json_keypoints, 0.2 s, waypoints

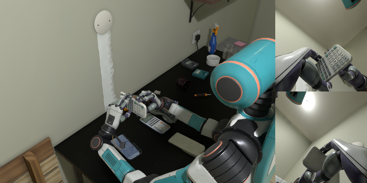R 532 -13 195, 14 99 0, 0 0 100, 70, tips 15 4 123, 23 89 123, 6 89 123, -8 29 64, -17 31 56. L 580 1 195, 11 -99 0, 0 0 -100, 77, tips 15 -1 122, 24 -93 122, 6 -92 123, -8 -32 78, -18 -32 70. Camera -84 690 959, 54 -60 -59, -75 -66 -1
{"right": {"points": [515.6, -131.7, 195.5, 532.2, -13.0, 150.3, 532.3, -12.7, 239.9], "thumb": [15.3, 4.3, 122.6], "index": [23.5, 89.0, 122.9], "middle": [6.3, 89.1, 122.9], "ring": [-7.8, 28.9, 64.2], "little": [-16.7, 31.4, 56.2]}, "left": {"points": [567.1, 120.3, 194.2, 580.3, 0.9, 146.3, 580.3, 1.2, 243.0], "thumb": [15.0, -0.9, 122.1], "index": [23.8, -93.1, 122.0], "middle": [6.3, -92.1, 122.7], "ring": [-8.5, -31.7, 78.3], "little": [-18.1, -31.9, 70.1]}}

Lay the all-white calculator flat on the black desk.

{"right": {"points": [515.7, -132.0, 195.7, 532.3, -13.3, 157.9, 532.4, -13.1, 232.8], "thumb": [17.3, 40.1, 116.2], "index": [22.5, 71.7, 123.8], "middle": [5.5, 70.5, 120.0], "ring": [-8.0, 29.2, 62.7], "little": [-16.7, 31.2, 56.6]}, "left": {"points": [566.9, 120.3, 194.4, 580.3, 0.9, 155.4, 580.3, 1.2, 234.1], "thumb": [15.6, -14.6, 121.5], "index": [23.3, -87.1, 122.9], "middle": [6.3, -84.3, 122.2], "ring": [-8.5, -31.2, 75.8], "little": [-17.4, -32.0, 69.2]}}
